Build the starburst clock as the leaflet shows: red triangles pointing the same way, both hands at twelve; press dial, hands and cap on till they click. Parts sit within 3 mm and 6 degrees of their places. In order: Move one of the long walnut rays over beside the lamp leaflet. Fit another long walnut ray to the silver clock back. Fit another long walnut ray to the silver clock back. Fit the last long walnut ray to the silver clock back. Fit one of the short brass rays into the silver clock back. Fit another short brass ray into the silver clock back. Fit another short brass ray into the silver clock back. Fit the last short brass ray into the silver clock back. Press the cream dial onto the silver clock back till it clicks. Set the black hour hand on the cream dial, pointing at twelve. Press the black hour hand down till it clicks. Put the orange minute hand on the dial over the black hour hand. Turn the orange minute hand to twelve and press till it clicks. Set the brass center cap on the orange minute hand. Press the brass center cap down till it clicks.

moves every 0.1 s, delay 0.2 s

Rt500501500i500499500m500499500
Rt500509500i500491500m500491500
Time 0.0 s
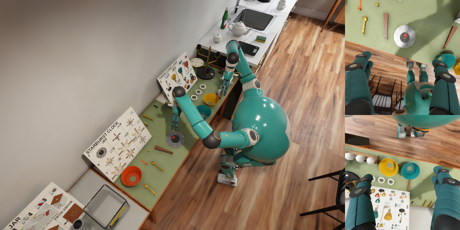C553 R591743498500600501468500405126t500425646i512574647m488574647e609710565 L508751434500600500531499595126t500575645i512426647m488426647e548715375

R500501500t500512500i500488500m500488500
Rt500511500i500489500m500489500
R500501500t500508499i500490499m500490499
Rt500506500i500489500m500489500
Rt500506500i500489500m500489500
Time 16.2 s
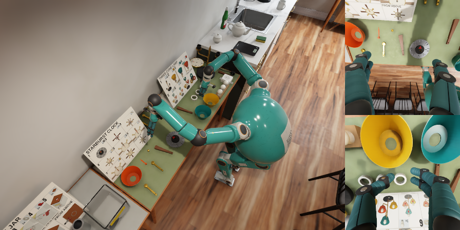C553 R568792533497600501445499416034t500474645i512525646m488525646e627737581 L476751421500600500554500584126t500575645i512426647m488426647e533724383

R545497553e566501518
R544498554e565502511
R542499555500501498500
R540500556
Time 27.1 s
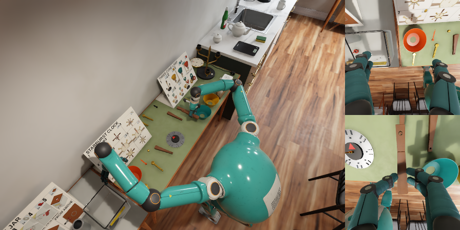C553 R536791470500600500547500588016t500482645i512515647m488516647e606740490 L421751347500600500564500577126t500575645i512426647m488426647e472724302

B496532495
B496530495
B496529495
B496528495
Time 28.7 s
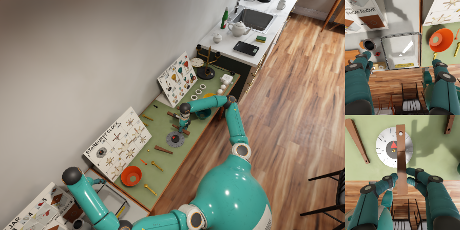C553 R518791438500600500551500586016t500482645i512515646m488516647e590740457 L399751321500600500568500574126t500575645i512426647m488426647e448724275

hold
hold
hold
R500495500
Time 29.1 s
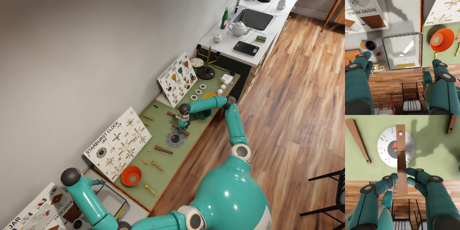C553 R518791438500600500551500586016t500482645i512515646m488516647e590740456 L398751321500600500568500573126t500575645i512426647m488426647e448724274

R500492499
R500497499
R500506497
R503519492
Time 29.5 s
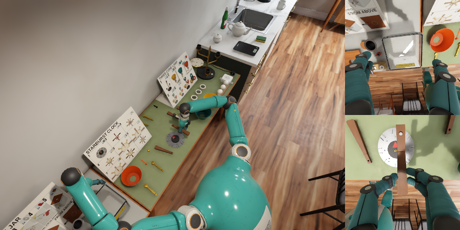C553 R518789437500600500551500586016t500482645i512515646m488516647e590739456 L398751321500600500568500573126t500575645i512426647m488426647e448724274

R509529484500501500500
R521534475
R532536469500501500500
R529535474
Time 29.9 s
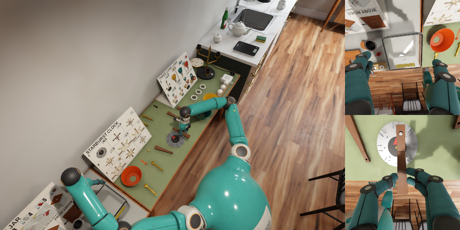C553 R521799432500600500552500585016t500482645i512515646m488516647e592743457 L398751321500600500568500573126t500575645i512426647m488426647e448724274

R520532483e509508502
R510524492
R502514498
R500506500
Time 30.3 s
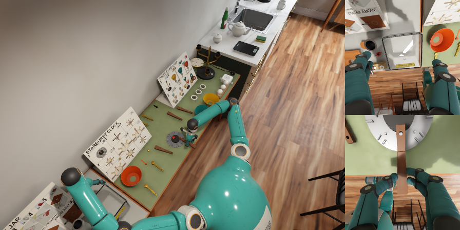C553 R532813422500600500553500585016t500482645i512515646m488516647e597747458 L398751321500600500568500573126t500575645i512426647m488426647e448724274

hold
hold
hold
hold
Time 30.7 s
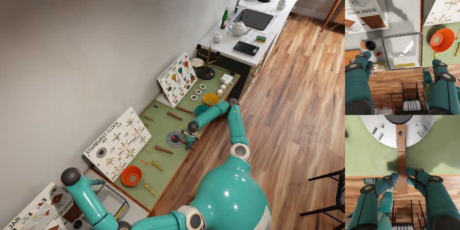C553 R532816422500600500553500585016t500482645i512515646m488516647e596747458 L398751321500600500568500573126t500575645i512426647m488426647e448724274

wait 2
R499501501500498500500
R498502502500497500500
R499504502500498500500
R500505501
R500506500
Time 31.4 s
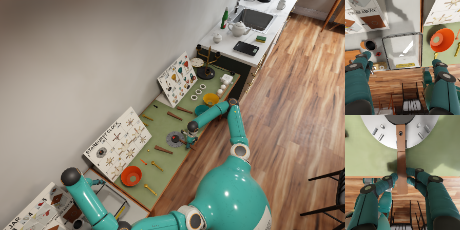C553 R532817423500600500550500587016t500482645i512515646m488516647e596748459 L398751321500600500568500573126t500575645i512426647m488426647e448724274

R500506500
R500505500
R500504500
hold
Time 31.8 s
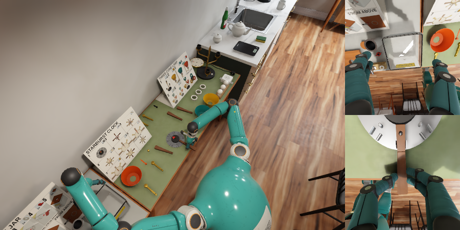C553 R532819423500600500550500587016t500482645i512515646m488516647e596749459 L398751321500600500568500573126t500575645i512426647m488426647e448724274

hold
hold
Rt500505499i500496499m500495499
R500499500t500501500i500499500m500499500
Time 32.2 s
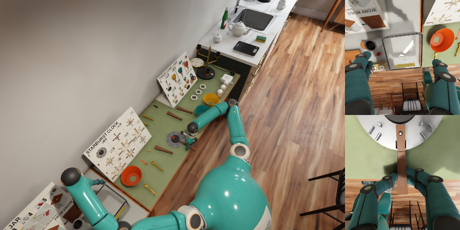C553 R532820423500600500550500587016t500482645i512515646m488516646e596749459 L398751321500600500568500573126t500575645i512426647m488426647e448724274

Rt500499500i500502500m500502500
R500498500t500498500i500503500m500503500
R500493500t500496499i500504499m500504499
R500487500500499500500t500492500i500508500m500508500
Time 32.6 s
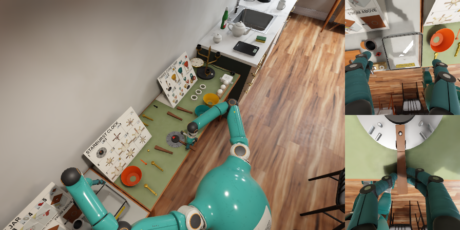C553 R532819423500600500550500587020t500480646i512517647m488518647e596749459 L398751321500600500568500573126t500575645i512426647m488426647e448724274

R498485500500496500500t500494500i500508500m500507500
R495486499500490500500
R488489498500477500500
R482493497500466500500e480498498
